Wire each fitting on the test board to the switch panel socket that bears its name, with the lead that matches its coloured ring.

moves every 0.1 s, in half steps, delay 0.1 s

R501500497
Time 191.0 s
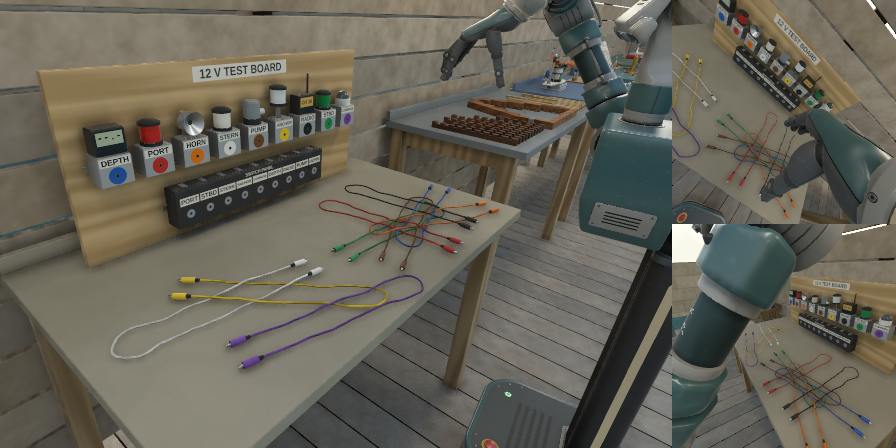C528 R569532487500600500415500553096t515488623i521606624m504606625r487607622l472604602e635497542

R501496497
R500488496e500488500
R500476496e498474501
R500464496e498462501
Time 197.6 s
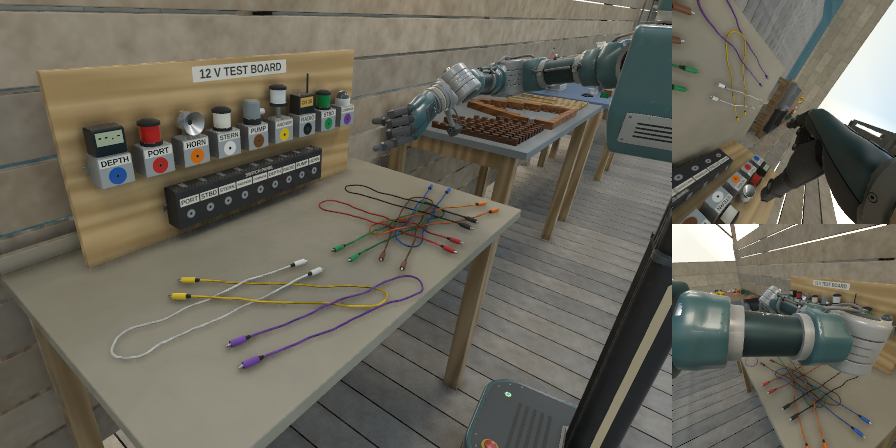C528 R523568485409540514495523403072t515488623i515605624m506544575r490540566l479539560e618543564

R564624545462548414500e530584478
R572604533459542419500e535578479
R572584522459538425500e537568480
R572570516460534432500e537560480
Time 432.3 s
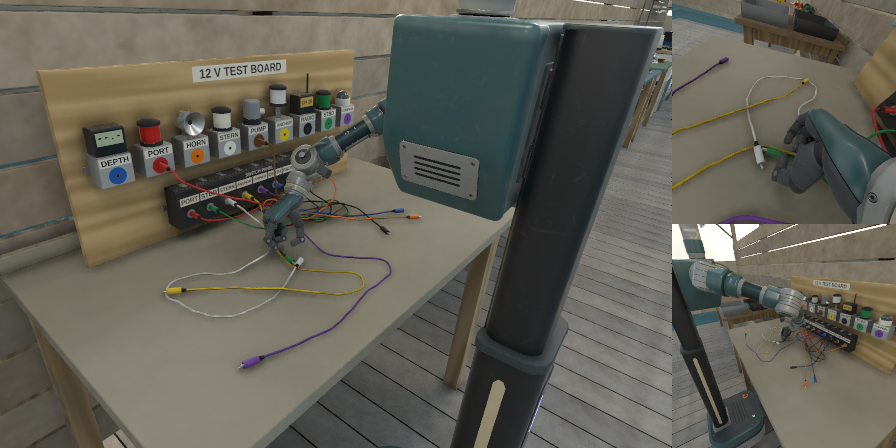C528 R476634469522592468418500442008t517530605i518563607m506543573r490540566l479539559e550545511

R500518497502502499500t500501500i500499500m500501500r500501500l500499500
R500512497t500500501i500502501r500500501l500500501
R506508501m500500502r500500501
R509502505
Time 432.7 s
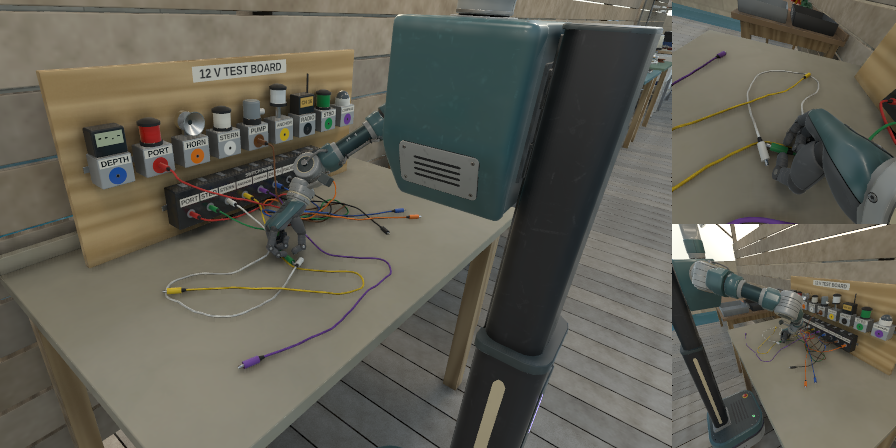C528 R476637469522592468417500444004t518532605i518560607m506544573r490540565l479539559e550547510

R512500509
R512500509
R508504507
R504506502
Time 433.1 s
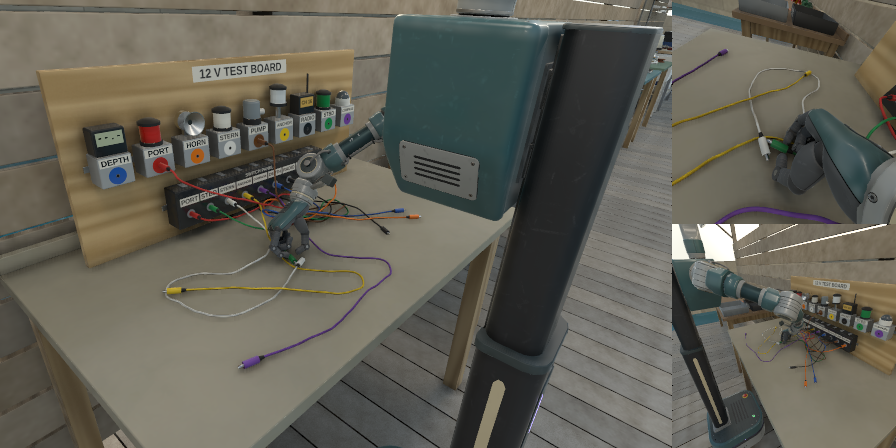C528 R479638471522592468417500444007t518531606i518563608m506543575r490540566l479539560e552547511

R500506497i499500500
R500506497
R500504497
hold
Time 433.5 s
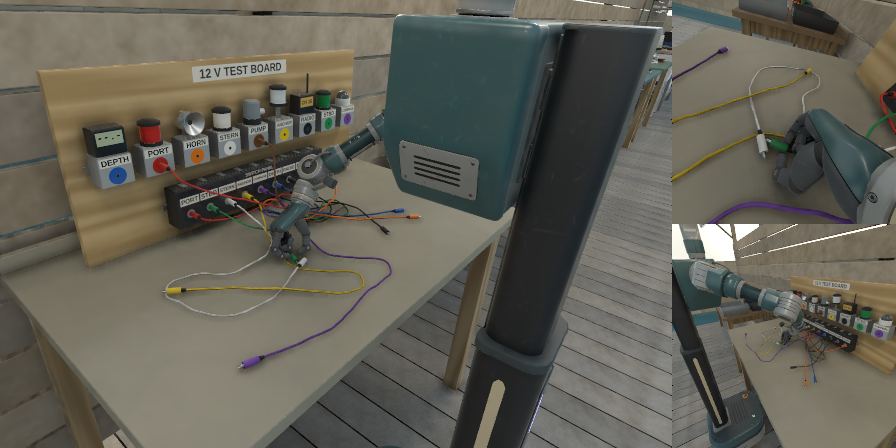C528 R479640471522592468417500444007t518531606i518563608m506543575r490540566l479539560e552548510

hold
Rt500505500i501495500
hold
Ri500501500
